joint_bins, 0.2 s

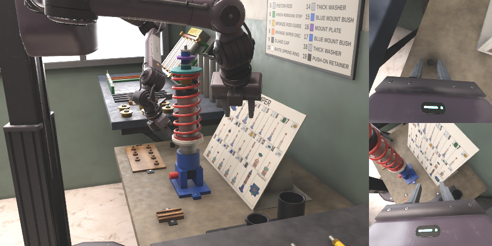R joints 82 67 -90 81 -63 29 -146, 543 -316 301, 15 57 -81, 97 -25 0, 47. L joints 61 39 -124 106 -39 -65 -4, 347 213 42, 43 25 -87, 50 -87 0, 35. Torso joints 819. Base. Camera 409 -1225 575, 0 95 -31, 100 -1 -3

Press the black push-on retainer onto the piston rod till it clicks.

128 128 128 128 128 128 128 109 128 121 120 116 142 134 123 81 128 128 128 128
